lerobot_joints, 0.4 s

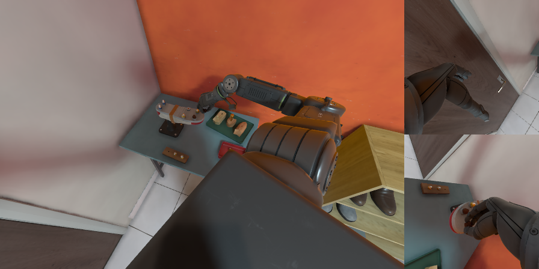R joints -26 65 18 99 91 -48 -63, 429 -467 991, 23 -17 -96, 67 74 3, 9, tips 12 28 104, 21 48 105, 5 50 105, -9 36 47, -18 35 43. L joints 16 147 -2 75 150 -81 -10, 367 434 1552, 0 0 -100, -100 0 0, 81, tips 13 10 103, 18 -89 104, 3 -89 105, -11 -90 102, -24 -88 86. Torso joints 863. Base. Head -50 54. Camera 99 -56 1524, 38 -44 -81, -76 -65 0
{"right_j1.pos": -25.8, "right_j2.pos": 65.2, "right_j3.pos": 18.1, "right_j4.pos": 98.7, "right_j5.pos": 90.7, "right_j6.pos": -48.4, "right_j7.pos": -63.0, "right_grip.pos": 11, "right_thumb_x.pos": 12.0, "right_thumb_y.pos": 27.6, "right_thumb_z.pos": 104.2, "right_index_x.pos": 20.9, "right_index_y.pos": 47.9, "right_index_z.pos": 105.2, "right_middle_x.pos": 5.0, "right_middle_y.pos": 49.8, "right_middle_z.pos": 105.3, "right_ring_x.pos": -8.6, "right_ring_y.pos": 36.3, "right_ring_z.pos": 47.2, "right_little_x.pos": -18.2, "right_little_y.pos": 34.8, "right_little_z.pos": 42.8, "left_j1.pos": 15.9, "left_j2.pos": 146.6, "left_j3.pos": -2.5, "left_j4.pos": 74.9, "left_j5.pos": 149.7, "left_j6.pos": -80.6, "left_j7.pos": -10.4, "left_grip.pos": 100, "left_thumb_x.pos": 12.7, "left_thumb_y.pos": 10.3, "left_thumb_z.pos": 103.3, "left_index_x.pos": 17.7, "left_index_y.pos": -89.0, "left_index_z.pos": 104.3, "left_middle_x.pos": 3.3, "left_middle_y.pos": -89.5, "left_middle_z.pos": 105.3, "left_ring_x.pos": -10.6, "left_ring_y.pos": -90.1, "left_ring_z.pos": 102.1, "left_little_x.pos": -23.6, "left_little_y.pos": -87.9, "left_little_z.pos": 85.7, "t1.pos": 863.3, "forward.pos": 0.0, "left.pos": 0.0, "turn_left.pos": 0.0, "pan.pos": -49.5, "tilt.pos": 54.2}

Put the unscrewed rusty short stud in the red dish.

{"right_j1.pos": -43.6, "right_j2.pos": 44.0, "right_j3.pos": 29.7, "right_j4.pos": 102.0, "right_j5.pos": 90.0, "right_j6.pos": -39.3, "right_j7.pos": -95.4, "right_grip.pos": 0, "right_thumb_x.pos": 13.8, "right_thumb_y.pos": 41.6, "right_thumb_z.pos": 100.1, "right_index_x.pos": 18.2, "right_index_y.pos": 39.9, "right_index_z.pos": 102.0, "right_middle_x.pos": 4.8, "right_middle_y.pos": 43.0, "right_middle_z.pos": 102.3, "right_ring_x.pos": -8.9, "right_ring_y.pos": 35.7, "right_ring_z.pos": 46.9, "right_little_x.pos": -17.8, "right_little_y.pos": 34.8, "right_little_z.pos": 42.8, "left_j1.pos": 15.9, "left_j2.pos": 146.6, "left_j3.pos": -2.5, "left_j4.pos": 74.9, "left_j5.pos": 149.7, "left_j6.pos": -80.5, "left_j7.pos": -10.4, "left_grip.pos": 100, "left_thumb_x.pos": 12.6, "left_thumb_y.pos": 10.3, "left_thumb_z.pos": 103.3, "left_index_x.pos": 17.8, "left_index_y.pos": -89.0, "left_index_z.pos": 104.3, "left_middle_x.pos": 3.3, "left_middle_y.pos": -89.5, "left_middle_z.pos": 105.3, "left_ring_x.pos": -10.6, "left_ring_y.pos": -90.1, "left_ring_z.pos": 102.1, "left_little_x.pos": -23.6, "left_little_y.pos": -87.9, "left_little_z.pos": 85.7, "t1.pos": 863.3, "forward.pos": 0.0, "left.pos": 0.0, "turn_left.pos": 0.0, "pan.pos": -49.5, "tilt.pos": 54.2}
